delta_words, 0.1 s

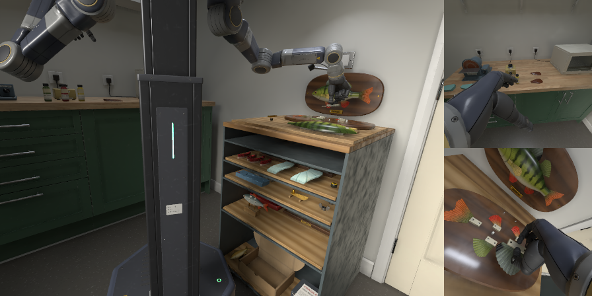R 523 50 1019, 1 100 -4, 74 2 67, 3, tips 18 33 106, 18 58 109, 7 45 63, -10 42 56, -22 42 51. L -597 -199 1025, 23 76 60, 80 21 -56, 96, tips 15 12 123, 21 -106 124, 4 -106 125, -13 -107 122, -28 -104 102. Base. Camera 1010, 1 26 97, 100 -4 0

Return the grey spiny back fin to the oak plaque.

R right 10 down 26 near 15 tipaway 1 close 2t500506497i501493496m500499500r500500500l500500500 L right 0 B500500500
